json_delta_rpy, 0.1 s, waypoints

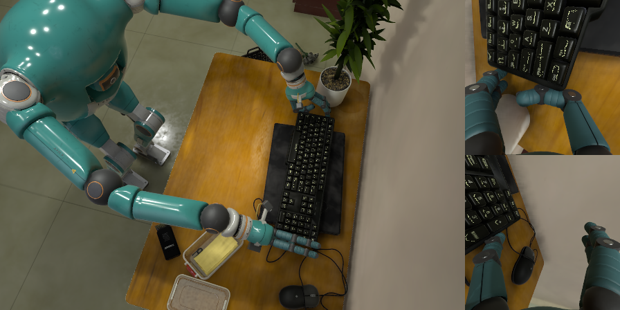R 907 -141 111, 90 29 -33, 37 -10 92, 126, tips 0 -71 147, 12 74 147, -12 74 147. L 735 283 17, 43 0 -90, -82 -43 -39, 28, tips 0 -20 104, 12 -64 147, -12 -66 147. Camera 865 -372 1037, -24 35 -91, 85 53 -2

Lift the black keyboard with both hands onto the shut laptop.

{"right": {"position": {"x": 1.0, "y": 10.0, "z": -4.1}, "rotation": {"roll": 2.7, "pitch": 0.2, "yaw": -0.4}, "thumb": {"thumb_x": 0.0, "thumb_y": -6.1, "thumb_z": -2.6}, "index": {"index_x": 0.0, "index_y": -0.1, "index_z": 0.0}, "middle": {"middle_x": 0.0, "middle_y": -0.1, "middle_z": 0.0}}, "left": {"position": {"x": 1.4, "y": -8.6, "z": -1.4}, "rotation": {"roll": 0.2, "pitch": 0.6, "yaw": -2.1}, "grip": 0.18, "thumb": {"thumb_x": 0.0, "thumb_y": -7.8, "thumb_z": 3.3}, "index": {"index_x": 0.0, "index_y": -5.8, "index_z": -2.1}, "middle": {"middle_x": 0.0, "middle_y": -1.2, "middle_z": -0.9}}}
